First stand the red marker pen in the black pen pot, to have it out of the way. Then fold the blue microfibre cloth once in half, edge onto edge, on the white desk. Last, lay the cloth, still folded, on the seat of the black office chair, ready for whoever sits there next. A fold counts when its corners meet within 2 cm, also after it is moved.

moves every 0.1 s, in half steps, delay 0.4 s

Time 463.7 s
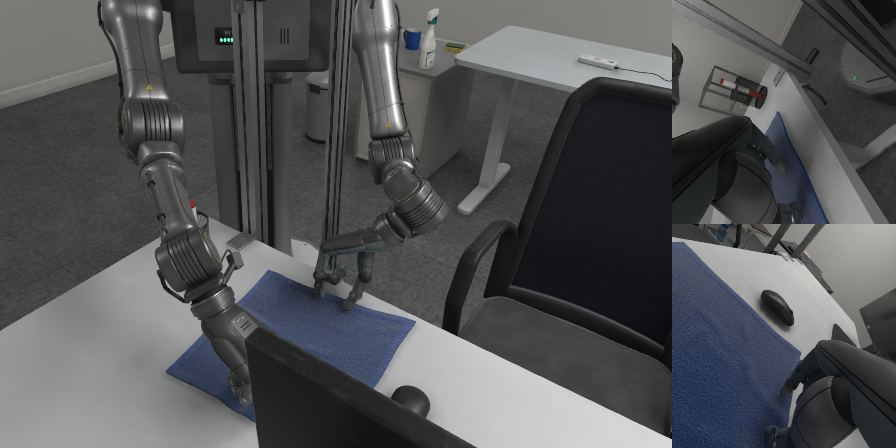C534 R477675391494599486589499454024t518526648i518585649m507551588r488548579l475547571e422606483 L508675451477589460589502454024t518473648i518416649m507448588r488452579l475454571e539644536

Rt500502500i500498500 Lt502498500i500501500
Rt500505500i500494500 Lt501495500i500504500
hold
Rt500505500i500494500 Li500504500
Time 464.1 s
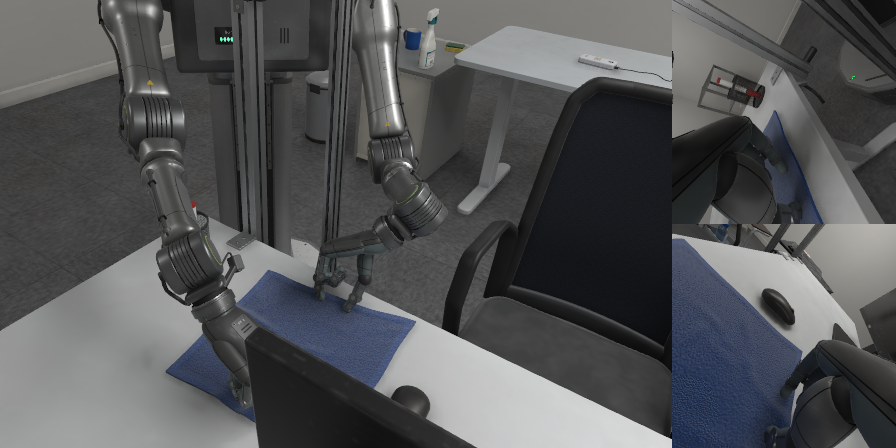C534 R477676390494599486589499454024t518526648i518585649m507551589r488548579l475547571e423604482 L508676451478589460589501454024t516473648i518416649m507448588r488452579l475454571e539644537

Rt500505500i500493500 Lt502495500i500505500
Rt500505500i500493500
R495504509500500500500t501505500i501492500 Lt502495500i500505500
Rt501505500i501492499 Lt502495500i501506500
Rt501505500i501492499 Lt502495500i501506500
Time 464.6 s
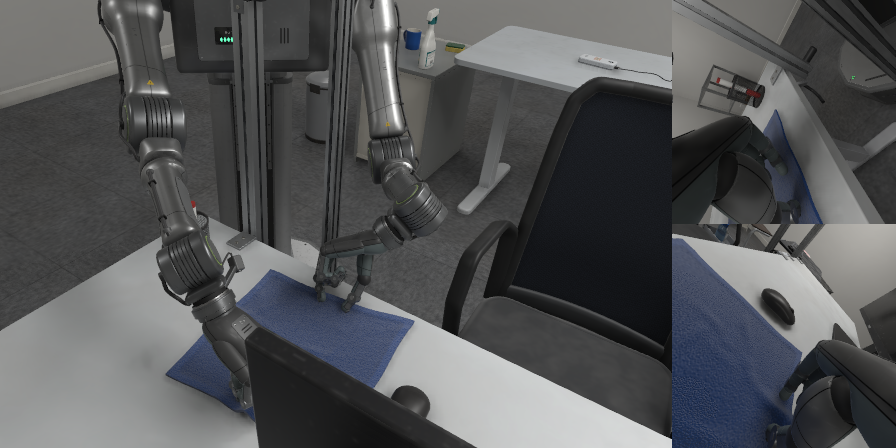C534 R478676390494599485589498454019t517529648i518581650m507551589r488548579l475547571e423604482 L508677451478589460589501454020t516470648i518418649m507448588r488452579l475454571e539644537

Rt501505500i501492500 Lt502495500i501507500
Rt501506500i501494500 Lt502495500i501507500
Rt501506500i501493500 Lt502495500i501507500
Rt500506500i501492499 Lt501495500i501508499
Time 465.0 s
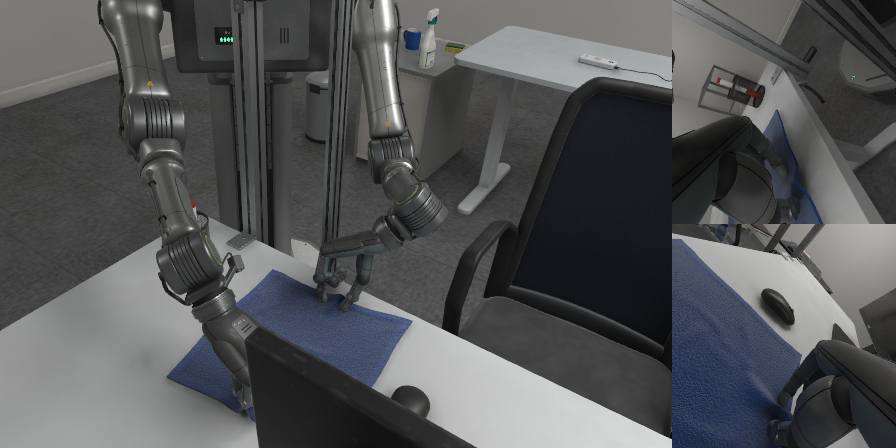C534 R478676390494599485589498454011t517534648i518574650m507552589r488548579l475547571e423604483 L508676451478589460589502454014t516467648i518421650m507448588r488452579l475454571e539644537

Rt500507499i501492498 Lt501494500i501509499
Rt500508499i501493498 Lt501494499i501508499
Rt501511497i502491497m500500499 Lt501494500i501507500
Rt502524492i504479492m500500497r500500497l500500497 Lt501494500i501507499
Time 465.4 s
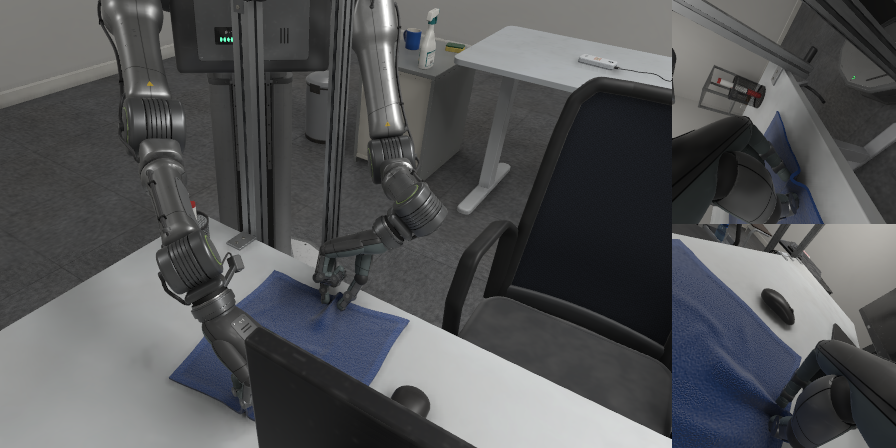C534 R477676390494599485589498454002t518539649i519566650m507552589r488548579l475547571e423604483 L508676451477589460589502454006t517461648i518428650m507448588r488452579l475454571e539644537

Rt504536485i506467484m500500496 Lt501494500i501503499
Rt504540483i507464481m500500496r500500496l501500497 Lt501496499i501505499
Rm500500496r500500497l501501497 Lt502483494i503518494m500500498r500500498l500500498
Rm500500496r500500497l501501497 Lt504470488i506530487m500500496r500500496l501500497
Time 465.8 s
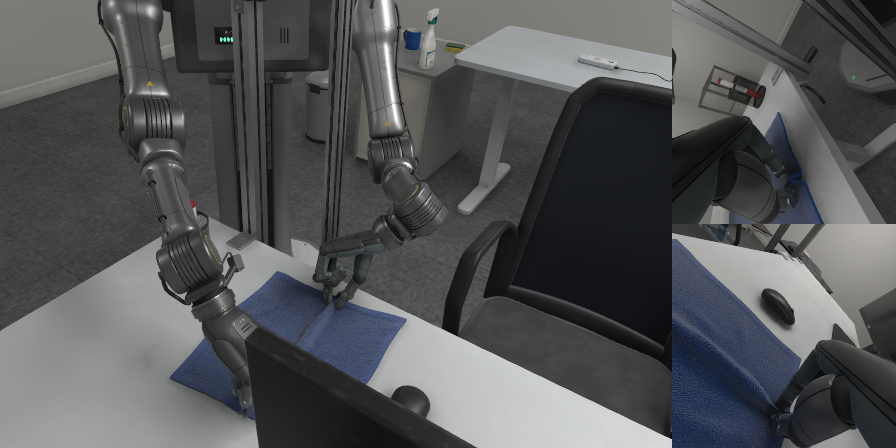C534 R477676390494599485589498454000t518541649i520561649m507552589r488548579l475547571e423604483 L508676451477589460589502454000t517456648i519434650m507448588r488452579l475454571e539644537

Ri507464480m500500496r500500497l500501497 Lt505461482i508539480
Rm500500496r500501497l500500497 Lm500500496r500500496l501499497
R498498508m500500496r500501497l500501497 L500496500m500500496r500500497l501499497
R499488509m500500497r500501497 L498488499m500500496r500500497l501499497
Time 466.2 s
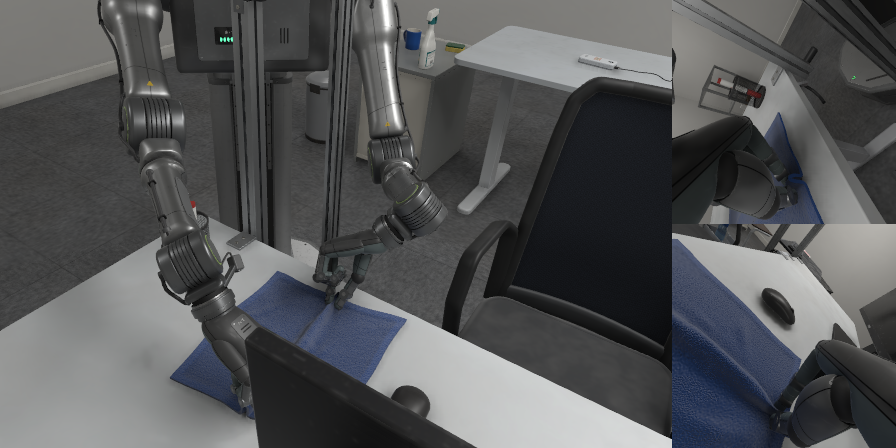C534 R477676390494599485589499454000t518542649i520560649m507552583r488548574l475547567e423604483 L508676451478589460589502454000t517456649i519436650m507448588r488452578l475454571e539644537

R499474509m500501497r500501497l500501498 L498474499m500500496r500499497l500500497
R499460509 L498460499m500500496r500499497l500500497
R498450511m500502498r499501498l500501499 L497450501m500500497r500499497
R498450508m500501499r499502499 L499452502m500499497r499499497l500499498
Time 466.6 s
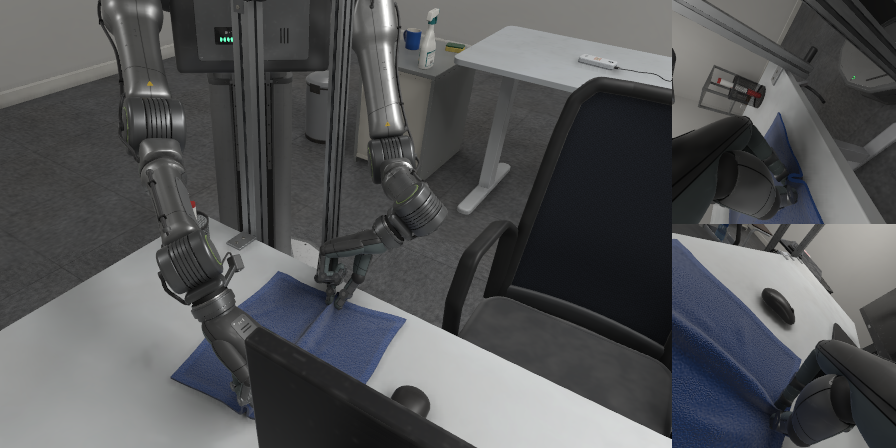C534 R477676390494599485589499454000t518543649i520560649m507552579r488549571l475548563e423604483 L508676451478589460589502454000t517455649i519437650m507448583r488452574l475453567e539644536

R499464506 L499466502l500499498
Rr500501499 L499482502m500499498r499499498
R498492503 Lr500498499l500499499
Lr500498499
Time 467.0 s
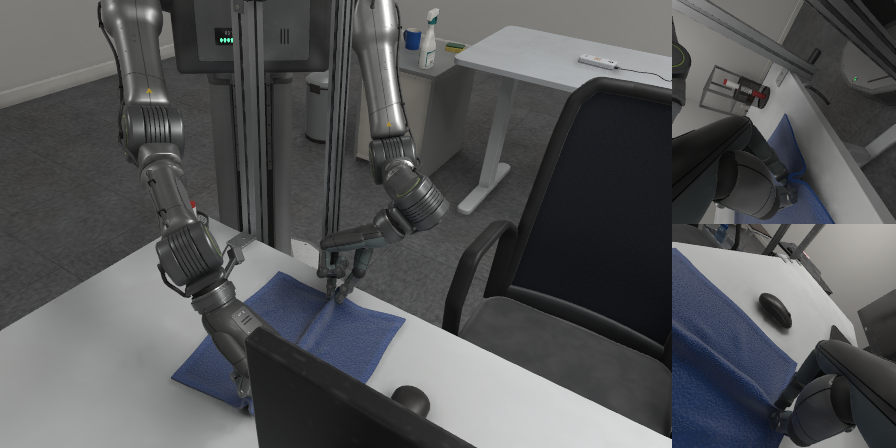C534 R478671391494599485589498454000t518543649i520561649m507553575r488550567l474549561e421609484 L508671450478589460589502454000t517455649i519437650m507448577r489452570l475452563e540643535

hold
hold
R497464505495500497500 L499466502497502501500
R497432505490500494500 L498432499
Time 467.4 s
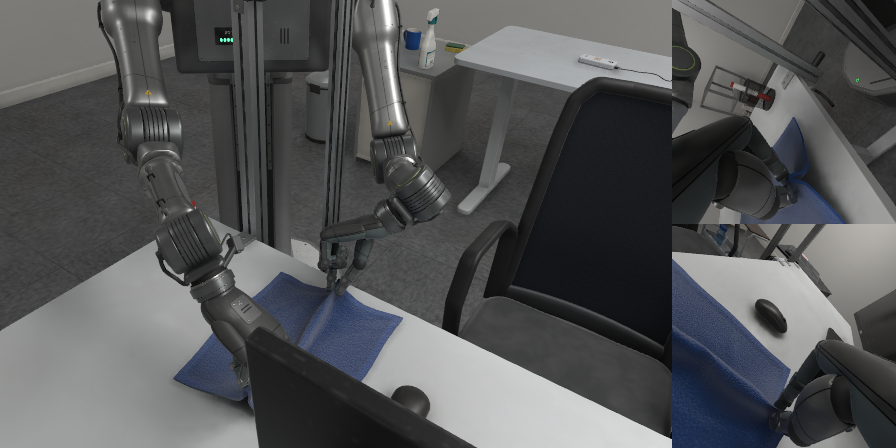C534 R478667391494599486589499454000t518543649i520561649m507554574r488551567l474550561e420609485 L508667450478589460589502454000t517455649i519437650m507447575r488450567l474451561e540642534

R496400507486500492500 L498400499496500502500
R496388507486500492500 L499386502498500503500
R496388507486500492500 L499390502497500505500
R497398505486502492500 L501398503
R497412505486502492500 L501412503498500503500
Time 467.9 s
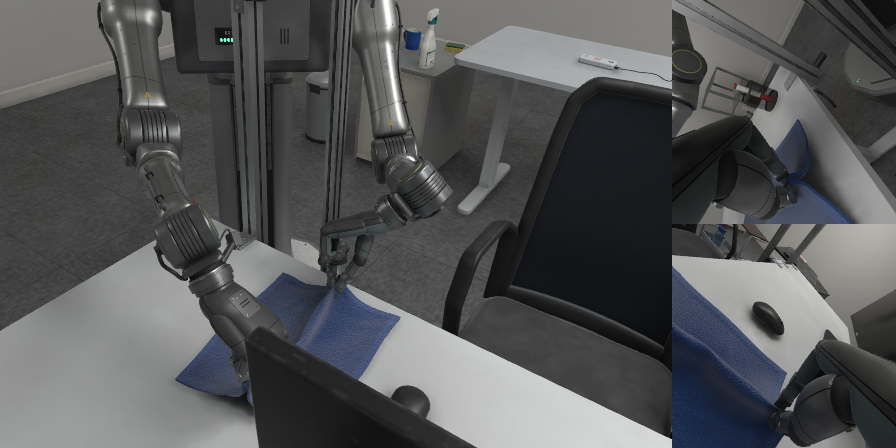C534 R477665391495599484589497454000t518543649i520561649m507554574r488551567l474550561e419612486 L508665450477589460589502454000t517455649i519437650m507447575r488449567l474451561e541641533

R501422503486500492500 L504422500497500505500
R527436490488500489500 L529436486500500507500
R557452473489500487500 L561452471505500512500
R584472458492500486500 L588472456506500513500
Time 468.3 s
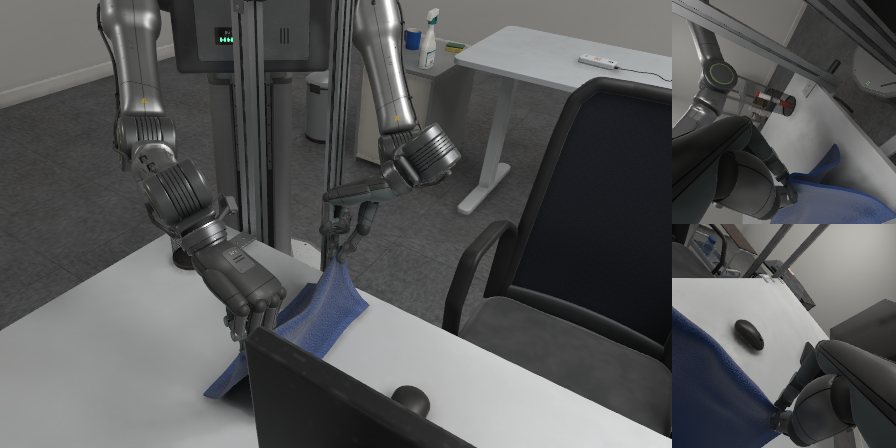C534 R477647392499597476588489454000t518543649i520561649m507554574r488551567l474550561e417616487 L508647450476588458589503454000t517455649i519437650m507447575r488449567l474451561e545636529

R598488450492500486500 L604490447507500516500
R580522461498498487500 L585522457505500515500
R539566481509498492500t505538483 L543566478505500512500
R483602506522496494500 L486602508504500509500
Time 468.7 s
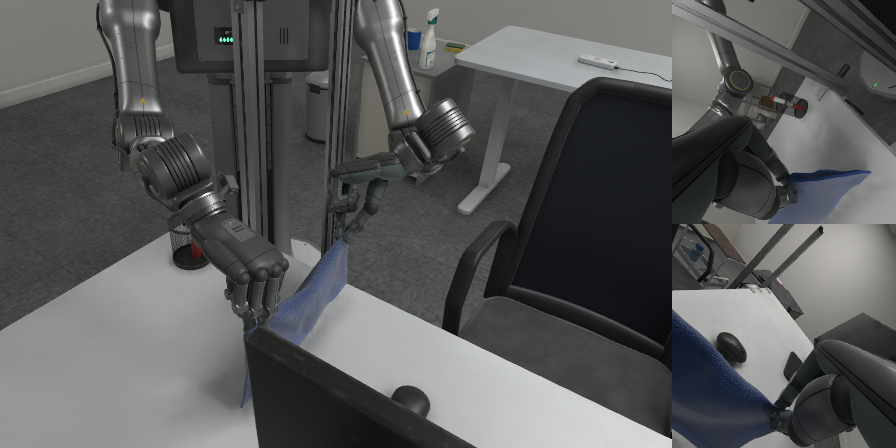C534 R479635391504595469587481455000t517543649i520561649m507554574r488551567l474550561e417614487 L510635449473586458589505454000t517455649i519437650m507447575r488449567l474451561e551630525

R429612531528494495500 L433614535504500509500
R394610547531494495500 L400612553504500509500
R380606560531494495500 L383606562506498510500
R382600561529494498500 L384600565506498510500
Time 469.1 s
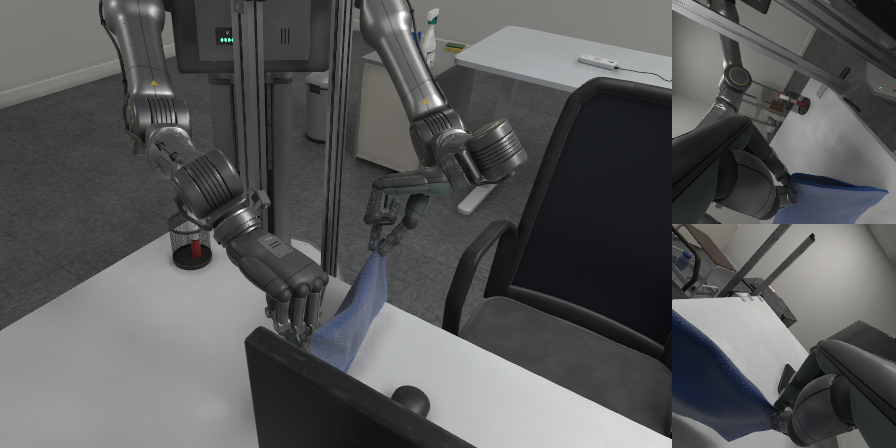C534 R495637382511594468586475456000t517543649i520561649m507554574r488551567l474550561e425603483 L526637441465585462587516454000t517455649i519436650m507447575r488449567l474451561e561622522

R389592560522496506500 L389592560506500513500
R402580554515498511500 L402580554507500516500
R417566547513500514500 L419564544509500517500
R442546533508500514500 L442544533508500514500
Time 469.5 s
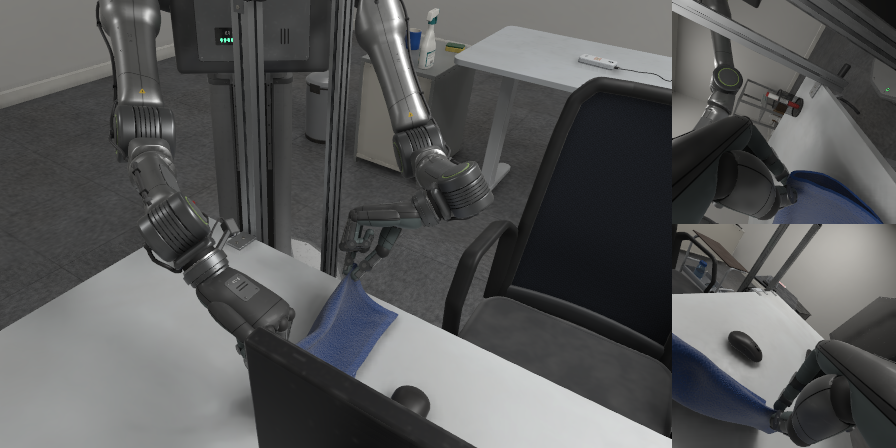C534 R482655389514598484587480454000t517543649i520561649m507554574r488551567l474550561e416610484 L513656447460584464586522455000t517455649i519436650m507447575r488449567l474451561e551635530

R467524520 L467524520
hold
hold
hold
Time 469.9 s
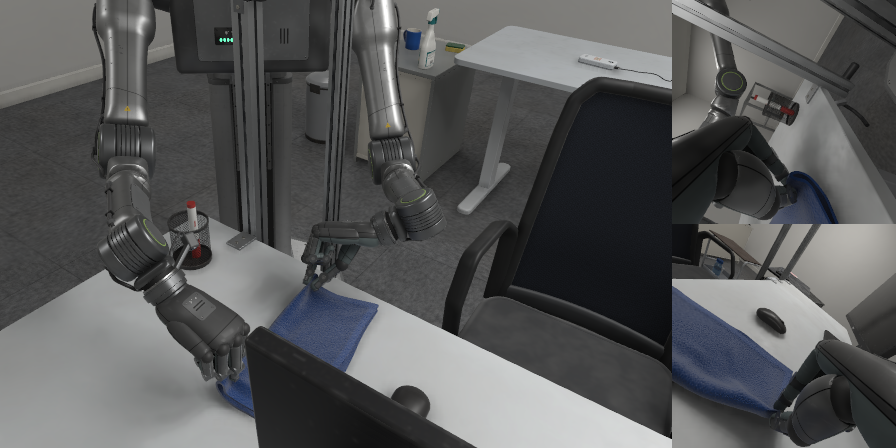C534 R465670398510599494588488454000t517543649i520561649m507554574r488551567l474550561e406621489 L496670456454582467585530456000t517454649i519436650m507447575r488449567l474451561e539646539

L499498502
hold
hold
hold
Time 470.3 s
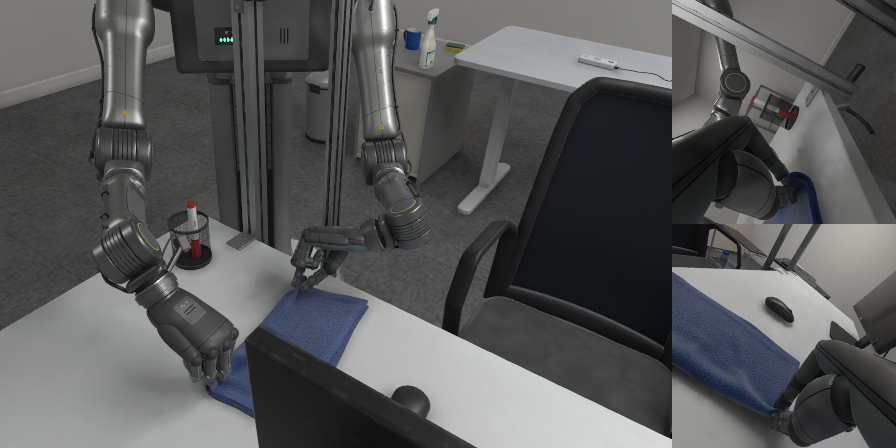C534 R461673400507600496588492454000t517543649i520561649m507554574r488551567l474550561e404623490 L491673458451581469583534457000t517454649i519436650m507447575r488449567l474451561e536648541

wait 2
R498500503t504534485i506468483m500500501r500500501l500500501 L495500504t505467485i507534483m500500501
R494502506t502516493i502490495m500499506r500497503l500499502 L493504505t503485494i502512495m500501506r500500503l501502503
R492504507t501495498i499512499m500498512r500499506l501498505 L492506507t501508499i499491499m500502509r500504507l500501505
R489504507t500486500i497521501m500500509r500498506l501498505 L492506507t501516500i498482500m500501507r500502506l501502506
R492504507t500484501i497521500r500499505 Lt501518500i498480499l500501504
R494500506t500498501i499504500m500500503r500500502l500500502 L495500504t501503501i500499500m500500503r500500502
R498488503t500502500i500497499m500500502r500500502l500500502 L498490503t501501501i500505500r500500502l500500502
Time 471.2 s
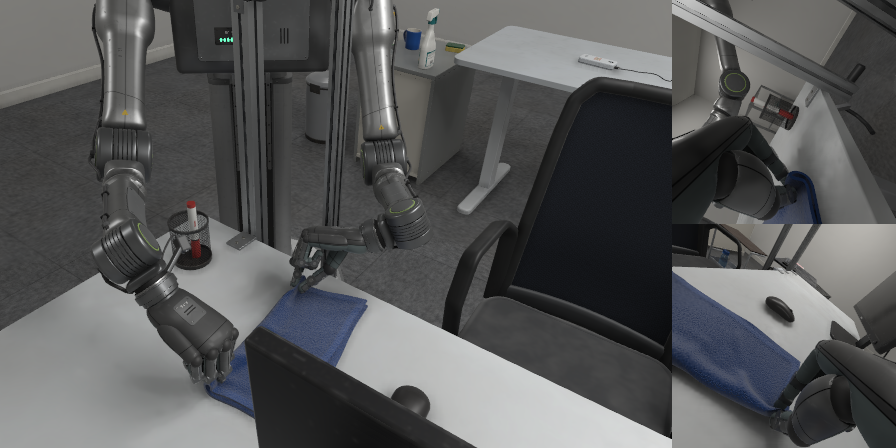C534 R460673400506600496588493454000t518543648i520562650m507553576r488550568l474550562e404624490 L491673459451581469583534457000t517454648i519435650m507447577r488449568l474451561e535648541

R501474503t500501500i500499500m500499502r500500502l500500502 L499474502t501503501i500503500m500500503r500500502l501500502
R516456509t500494500i500505500r500499503l500500502 L502448501502496501500t502508500i500495499m500500503r500500502l501500502
R538446518502500501500t500491500i500509500r500500503l500500502 L505428496507490500500t501511500i500491500r500500502l501500502
R577458535502500504500t501490500i500510500r500500502 L511436493517476498500t500509500i500490500r500500502
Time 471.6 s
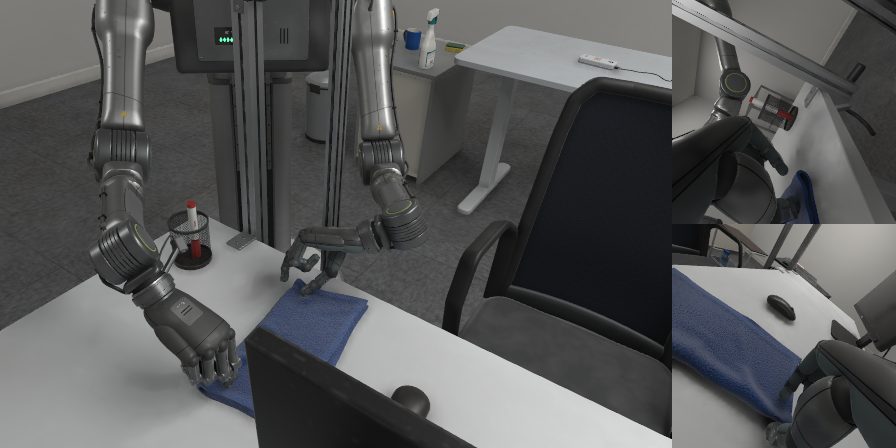C534 R459674401506600496588493454019t518531648i518581649m508553586r488548574l474548567e403625491 L490674459451581469583534457015t517466647i518418650m508448584r488452574l474453567e534649542

R612478551503500506500t500493500l501499501 L520458486528462500500
R632496560503500506500 L524480482535452499500t500502500
R630504559503500506500l501499501 L527490481538448499500
R608502549 L526492478538448499500
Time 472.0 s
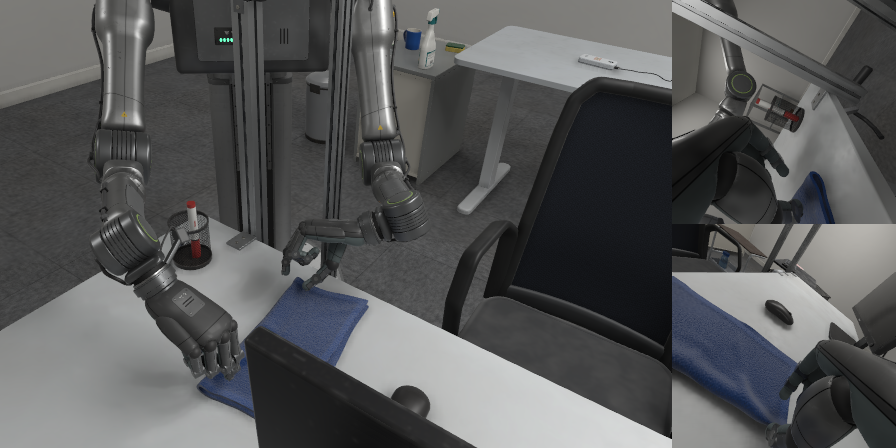C534 R461669402506600497588493454021t518528648i518583649m508552588r488548578l474548569e404625491 L490668459451582469584535459021t519473648i518419649m508449588r488452577l475453570e535648541

R580502537501500503500 L526492478538446499500
R547500523 L526492478539446497500
L526492478539446497500
L525492477537446496500
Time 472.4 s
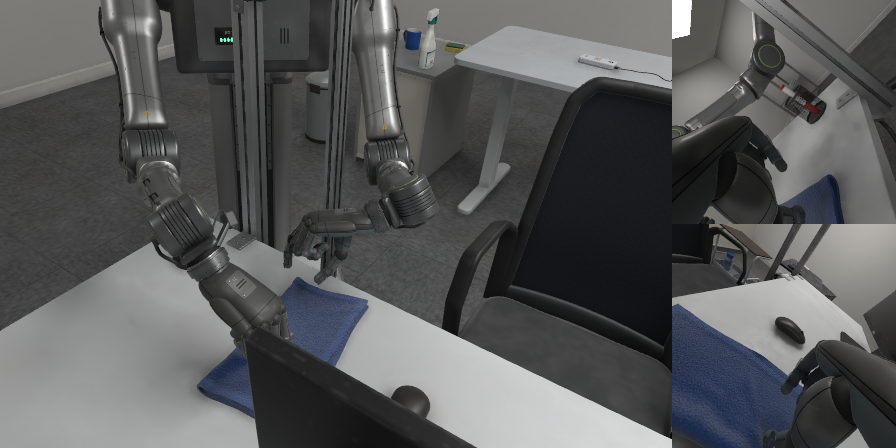C534 R480667410503600499589497454032t518522648i518590649m508552588r488548579l475547571e417625495 L494663456459587474591539487030t518478648i518412649m508449588r488452578l475453571e538648542

R501498503500500500500 L526492476537446496500
L527492477537446496500
L527492477539446497500
L529494478538446499500
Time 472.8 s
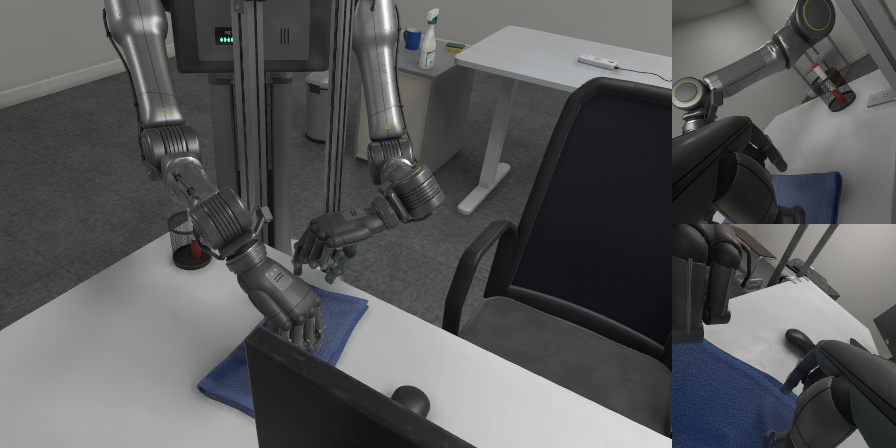C534 R490668414502600499589498454032t518522648i518590649m508552588r488548579l475546571e425625497 L498662453466592482591537519030t518478648i518412649m508449588r488452578l475453571e540648543

L527494477536446498500
L526494478537448496500
L525494480534452497500
L522494482528460495500
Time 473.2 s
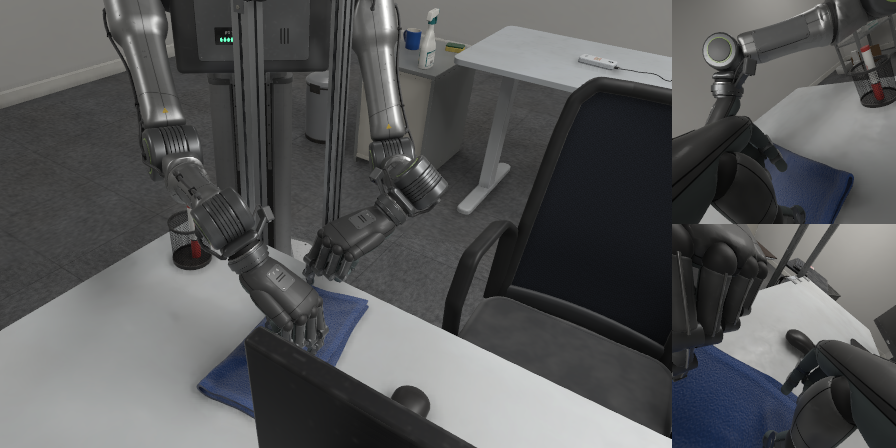C534 R491668415501600499589498454032t518522648i518590649m508552588r488548579l475546571e425625498 L504662449472596495578526556030t518478648i518412649m508449588r488452578l475453571e541647541

L517496487520470498500
L508496493513482498500
hold
hold
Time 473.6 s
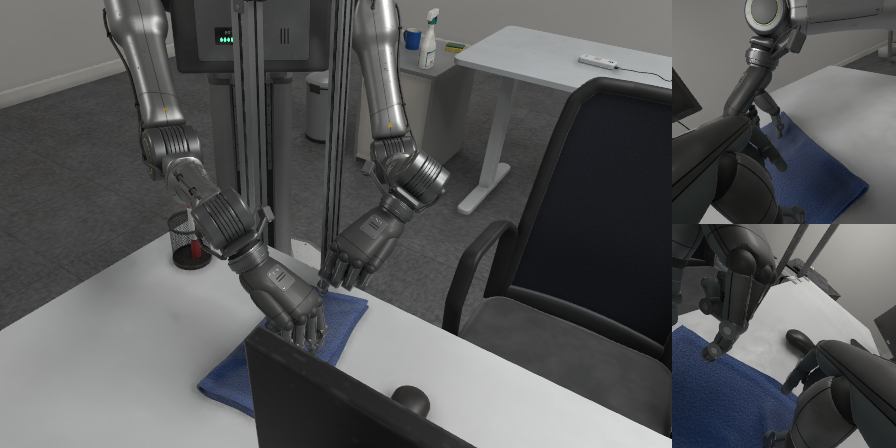C534 R491668415501600499589498454032t518522648i518590649m508552588r488548579l475546571e425625498 L508661446473596508558510581030t518478648i518412649m508449588r488452578l475453571e541645538

L499498502
hold
hold
hold
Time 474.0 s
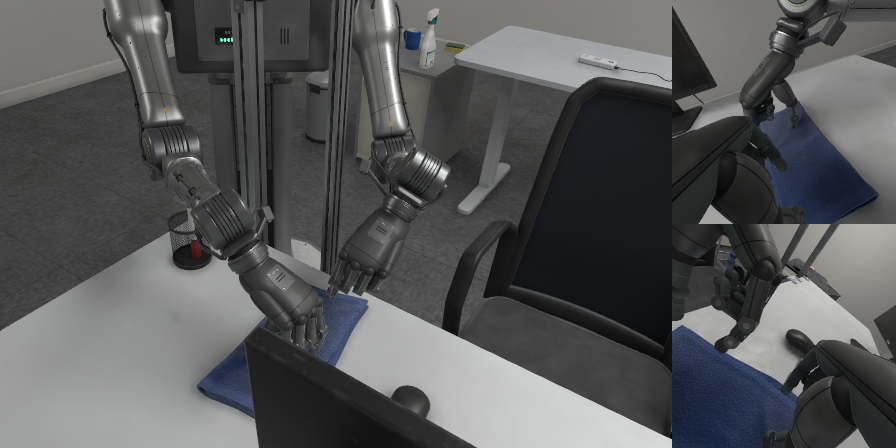C534 R491668415501600499589498454032t518522648i518590649m508552588r488548579l475546571e425625498 L511661444472595513547502588030t518478648i518412649m508449588r488452578l475453571e541643536

hold
R496496502
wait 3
R499516502
R499534502
R499542502
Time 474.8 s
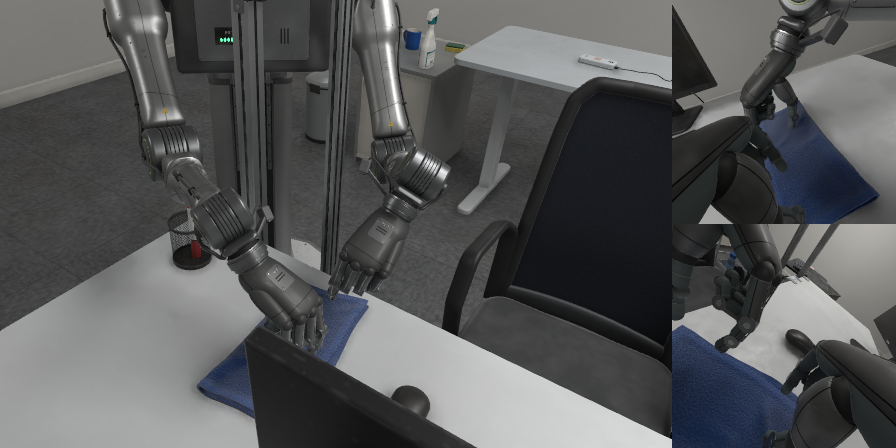C534 R491667415501600499589498454032t518522648i518590649m508552588r488548579l475546571e425625498 L511661444472595513547501588030t518478648i518412649m508449588r488452578l475453571e541643536

R499536502
R500522500
R501510498
R504502493
R506498490
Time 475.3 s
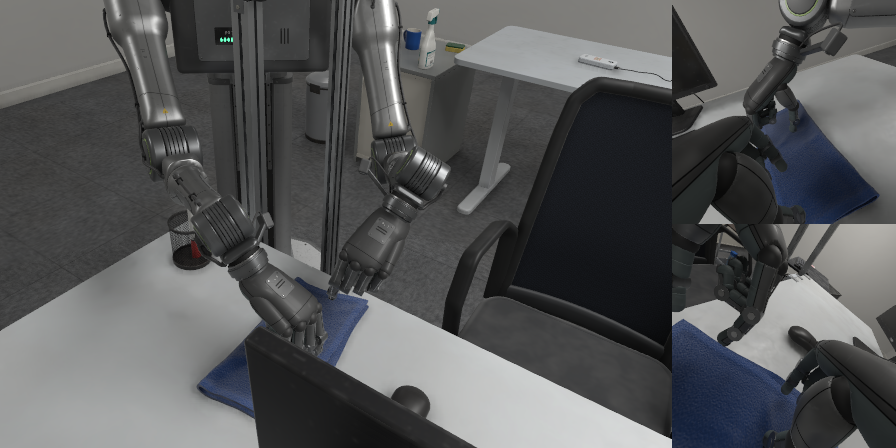C534 R491672415501600499589499454032t518522648i518590649m508552588r488548579l475546571e425625498 L511661444472595513547501588030t518478648i518412649m508449588r488452578l475453571e541643536

R508498491
R507498492
R505498496
R501498498t500501499i499500500
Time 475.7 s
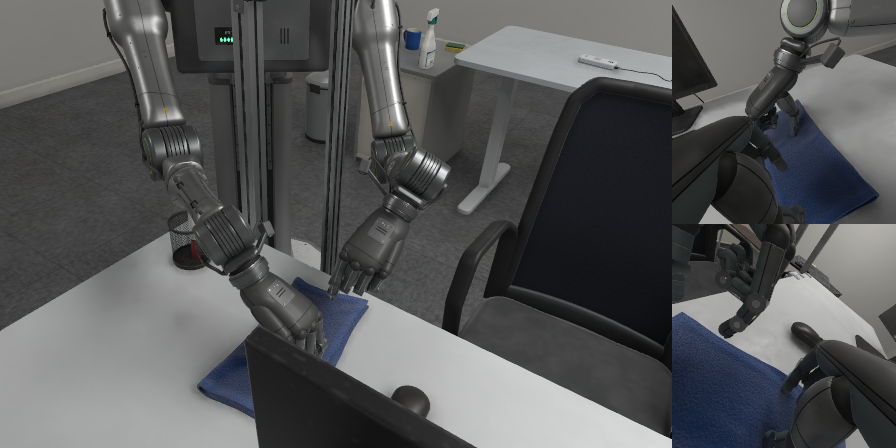C534 R491675414501600499589498454032t518521648i518590649m508552588r488548579l475546571e425624497 L511661444472595513547501588030t518478648i518412649m508449588r488452578l475453571e541643536

hold
hold
hold
R495470501 L491514504500498500500
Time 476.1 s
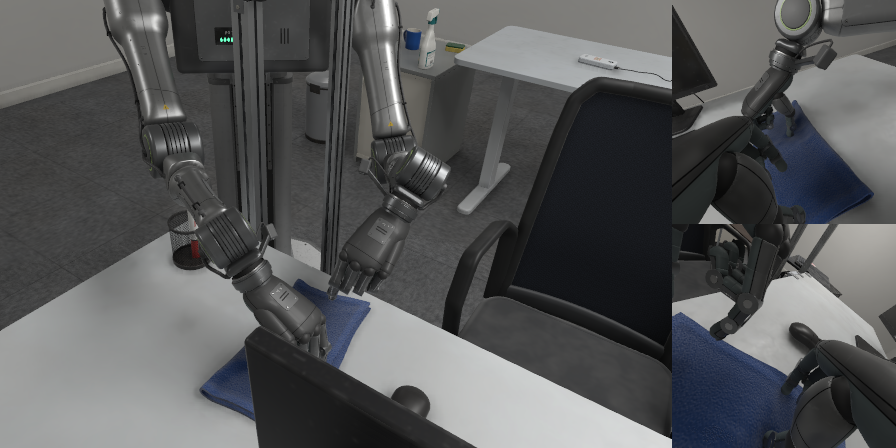C534 R492675412501600499589499454032t518521648i518590649m508552588r488548579l475546571e426622496 L511661444472595513547501588030t518478648i518412649m508449588r488452578l475453571e541643536

R484442500 L485532505500496500500
R455412495t500500501 L482550508500494500500
R421400489 L482556508
R390396483 L483554506
R371396479 L488548505
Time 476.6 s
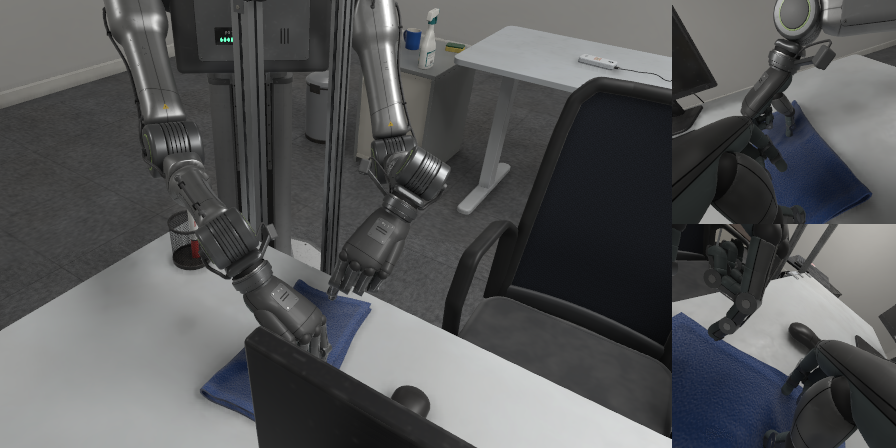C534 R492674412501600499589498454031t518522647i517590649m508552588r488548579l475546571e426621495 L511661444472595513546501589030t518478648i518412649m508449588r488452578l475453571e541643536

R367400479 L494542503
R371406479 L496534502
R392422484 L498522503
R417438487 Lt500497500i500502500
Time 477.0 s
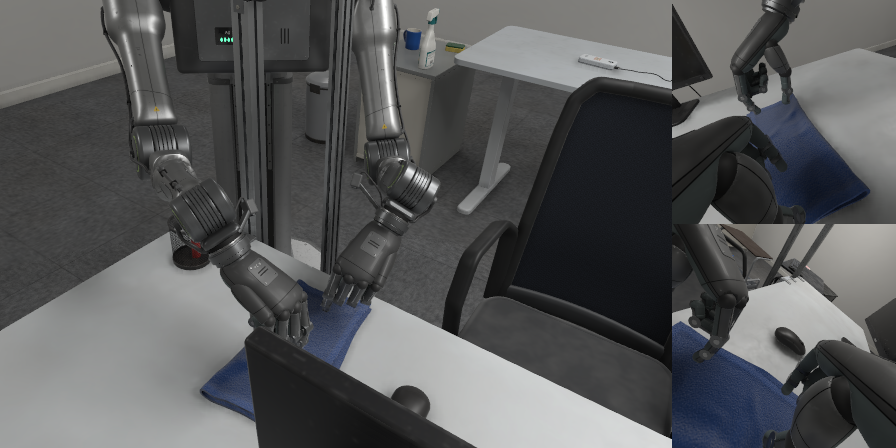C534 R485662410502600499588498453031t518522648i517590649m508552588r488548579l475546571e419623493 L508669445472595513544501590030t518478648i518412649m508449588r488452578l475453571e537647540

R451462493 Lt500494500i500505500
L501506503500498500500
Lt499494500i499506500
Lt499495500i500506500
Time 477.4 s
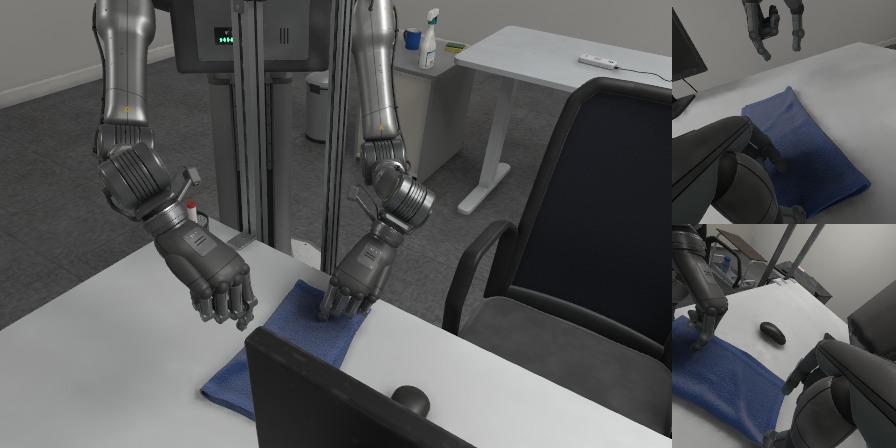C534 R464646407502600498588498453031t518522648i517590649m508552588r488548579l475546571e404620488 L507676445472595513544501590030t518478648i518412649m508449588r488452578l475453571e535648542

R499498502 Lt499495500i500506500
Lt499494499i500507499
Lt499494499i500507499
Lt498494500i500507500
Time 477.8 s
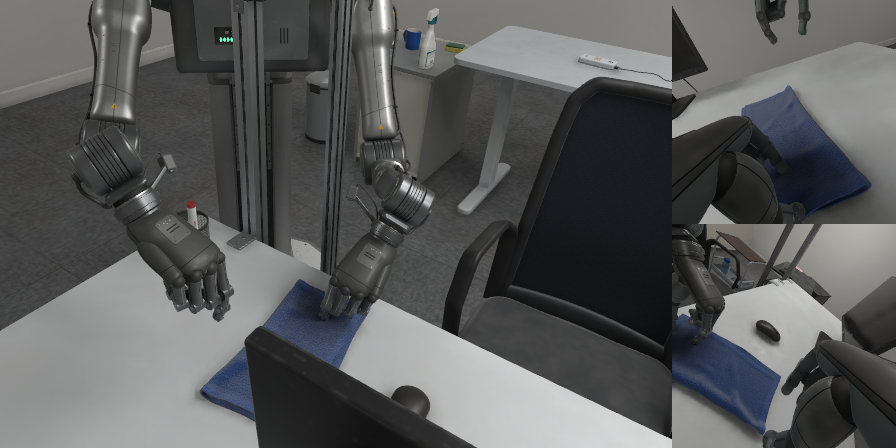C534 R456640405502600499589498454031t518522648i517590649m508552588r488548579l475546571e400618486 L507676445472595512544501590025t519475648i518415649m508449588r488452578l475453571e535648542

L501506503i500505500
Lt498495500i500506500
Lt499494499i501507499
Lt499493499i501507499
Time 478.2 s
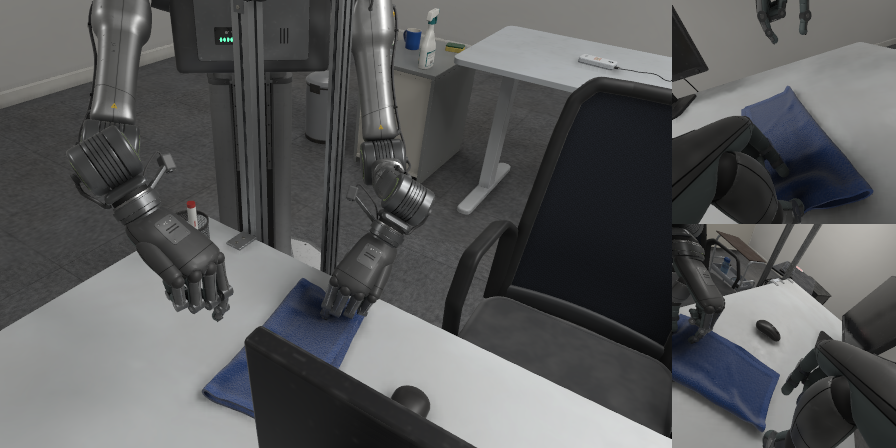C534 R455640405502600499589498454031t518522648i517590649m508552588r488548579l475546571e400618486 L507676445472595512543501590017t520470648i518421649m508449588r488452578l475453571e535648542

Li501507500
Lt498495500
L500506504t498495500i500506500
Lt498495500i500503499
